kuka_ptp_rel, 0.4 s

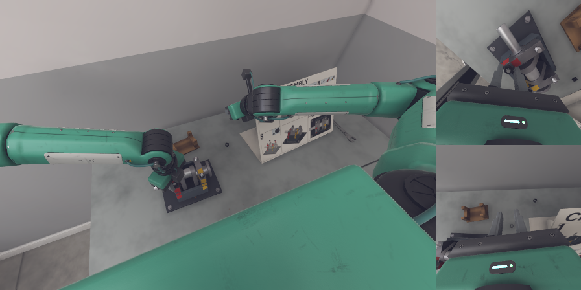R joints 70 66 -84 131 -145 64 67, 561 -262 220, 69 11 -71, 16 -99 1, 25. L joints 88 19 -109 120 -102 74 144, 402 14 126, 0 0 -100, 67 -75 0, 25. Torso joints 781. Base. Head -22 54. Camera 123 -29 682, 54 -22 -81, -37 -93 0

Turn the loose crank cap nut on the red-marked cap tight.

L: PTP_REL {A1 0.02, A2 -0.11, A3 0.06, A4 -0.08, A5 0.13, A6 0.08, A7 0.11}
L: GRIP(4.1)
